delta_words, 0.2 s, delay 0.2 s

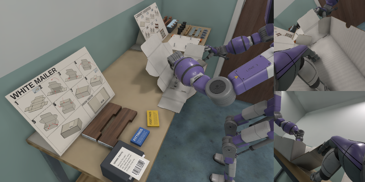R 440 607 1103, -80 43 -41, -39 -90 -19, 62, tips 15 8 124, 21 85 125, 4 86 125, -12 86 121. L 242 638 885, 0 100 2, -35 1 -94, 91, tips 15 5 125, 21 -101 126, 4 -101 125, -13 -102 122. Base. Camera 1455, 0 63 77, 100 1 0

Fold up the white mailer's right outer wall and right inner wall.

R left 31 up 29 near 10 tipaway 2 ccw 19 tipright 2 open 1t500501500i499501500m500500500r500500500 L right 1 down 6 near 3 tipnear 1 close 3t501499501i500500500m500504501r500500500 B500500500
